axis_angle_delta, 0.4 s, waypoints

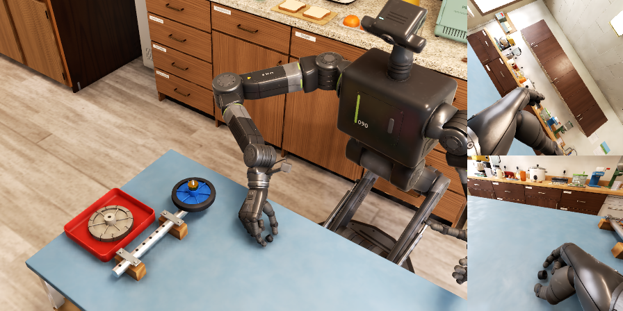R 531 -21 866, -6 52 -85, 99 11 0, 22, tips 16 21 124, 15 73 126, 7 43 74, -10 41 66, -22 40 62. L 428 381 1100, 72 -63 29, -61 -77 -17, 96, tips 15 12 123, 21 -106 124, 4 -106 125, -13 -107 122, -28 -104 102. Base. Camera 1192 517 1899, -53 -54 -66, -71 70 0

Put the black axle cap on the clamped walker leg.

right position: 0.0 0.3 0.2; rotation: -0.99 -0.11 0.00 17.7; gripper: 2.2; thumb: 0.0 0.0 0.0; index: 0.0 0.0 0.0; middle: 0.0 0.0 -0.1; ring: 0.0 0.0 0.0; little: 0.1 -0.1 -0.2
left position: 0.0 0.0 0.0
base: 0.0 0.0 0.0
